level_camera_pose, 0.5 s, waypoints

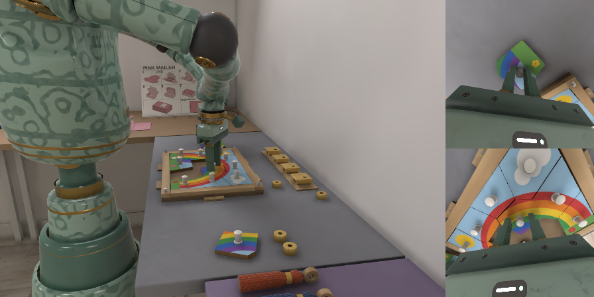R -29 316 887, 0 100 0, -38 0 -92, 36. L -42 328 1184, 0 100 -1, 66 -1 -75, 18. Base. Camera 357, 0 29 96, 100 1 0
R493579472500600500462500408036 L490582546500600499566499425018 B500500500

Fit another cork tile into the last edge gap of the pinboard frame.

R493577472500600500462500408036 L490581546500600499566499425000
